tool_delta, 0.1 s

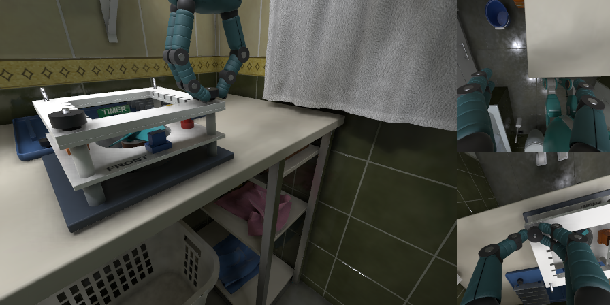R -24 44 289, 1 100 0, -85 1 -53, 15, tips 0 -16 145, 12 15 146, -12 16 146. L -394 -8 -41, 0 100 0, 76 0 64, 126, tips 0 75 145, 12 -74 147, -12 -74 147. Base. Head -40 26. Camera 895, 0 44 90, 100 0 0

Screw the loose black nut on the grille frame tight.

R500500500499500560485t500512495i500492497m500491497 L500500500 B500500500
